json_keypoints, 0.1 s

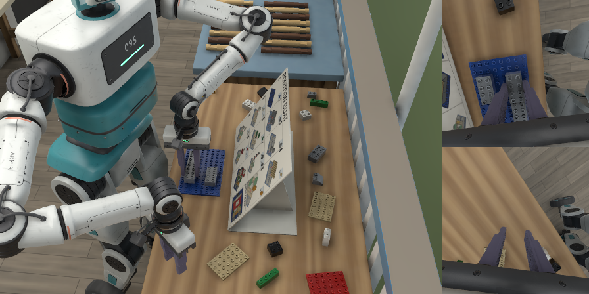R 400 -279 83, 0 0 -100, -92 40 0, 39. L 265 33 36, 0 0 -100, -93 -36 0, 30. Base. Camera 769 -745 1067, -32 63 -71, 90 44 -1
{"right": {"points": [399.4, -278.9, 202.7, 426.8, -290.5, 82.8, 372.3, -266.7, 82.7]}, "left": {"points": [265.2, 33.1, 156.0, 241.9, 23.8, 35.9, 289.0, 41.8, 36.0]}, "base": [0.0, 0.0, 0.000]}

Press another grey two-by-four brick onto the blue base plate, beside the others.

{"left": {"points": [264.7, 33.8, 150.0, 255.7, 30.1, 30.0, 274.4, 37.3, 30.0]}, "base": [-0.2, 0.0, 0.000]}
